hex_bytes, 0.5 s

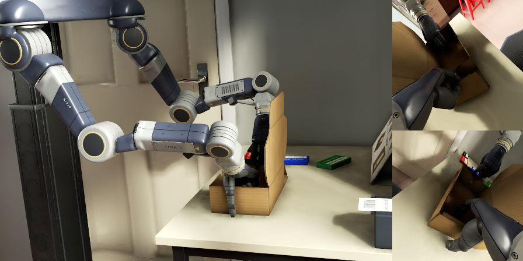R 73 482 1283, 2 100 3, 38 -4 92, 72, tips 15 4 125, 23 90 125, 6 90 125, -10 40 67, -21 39 60. L 168 443 1533, 6 98 17, 24 -18 95, 0, tips 21 -59 112, 31 -66 123, 6 -46 75, -10 -43 67, -21 -39 60. Base. Camera 498, -2 21 98, 100 7 0

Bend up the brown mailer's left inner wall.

7FF7FC8018008008003A88008008008008008008008008008008008008008008007DE9A27ECC0D7FA80AFF88008008008008008008008008008008008008008008008007FE7FD
